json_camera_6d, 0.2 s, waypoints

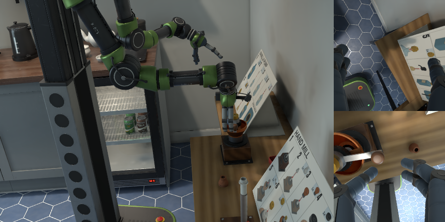R 236 52 1547, 9 91 40, -20 41 -89, 38, tips 0 -28 145, 12 27 146, -12 27 147. L 216 -274 2126, 50 72 48, 75 -9 -65, 126, tips 0 75 145, 12 -74 147, -12 -74 147. Base. Camera 974, -10 -88 -45
{"right": {"position": [0.236, 0.052, 1.547], "rotation": [0.975, 0.005, -0.220, -0.203, 0.410, -0.889], "gripper": 0.038, "thumb": [0.000, -0.028, 0.145], "index": [0.012, 0.027, 0.146], "middle": [-0.012, 0.027, 0.147]}, "left": {"position": [0.216, -0.274, 2.126], "rotation": [0.428, -0.691, 0.583, 0.752, -0.086, -0.654], "gripper": 0.126, "thumb": [0.000, 0.075, 0.145], "index": [0.012, -0.074, 0.147], "middle": [-0.012, -0.074, 0.147]}, "base": [0.000, 0.000, 0.000]}

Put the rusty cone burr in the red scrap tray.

{"right": {"position": [0.208, 0.199, 1.512], "rotation": [0.895, 0.119, -0.430, -0.435, 0.443, -0.784], "gripper": 0.039, "thumb": [0.000, -0.029, 0.145], "index": [0.012, 0.027, 0.146], "middle": [-0.012, 0.028, 0.146]}, "left": {"position": [0.215, -0.275, 2.126], "rotation": [0.427, -0.692, 0.582, 0.751, -0.087, -0.654], "gripper": 0.126, "thumb": [0.000, 0.075, 0.145], "index": [0.012, -0.074, 0.147], "middle": [-0.012, -0.074, 0.147]}, "base": [0.000, 0.000, 0.000]}
